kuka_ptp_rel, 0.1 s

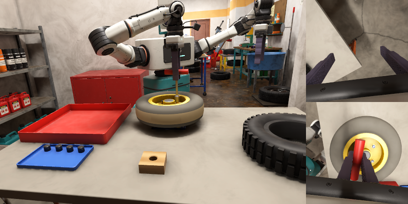R joints 111 51 -79 117 116 -107 -143, 352 -205 1048, 0 0 -100, 58 -82 0, 21. L joints 121 44 -97 88 -68 105 -114, 470 250 1078, 0 0 -100, -34 94 0, 128. Torso joints 303. Base. Camera 973 -776 1197, -78 55 -29, 59 80 -6

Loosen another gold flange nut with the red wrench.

R: PTP_REL {A1 0.78, A2 0.05, A3 -1.19, A4 -0.53, A5 0.38, A6 0.45, A7 12.34}
R: GRIP(0.0)
L: PTP_REL {A1 -0.02, A2 -0.05, A3 -0.01, A4 -0.07, A5 -0.01, A6 0.00, A7 -0.02}
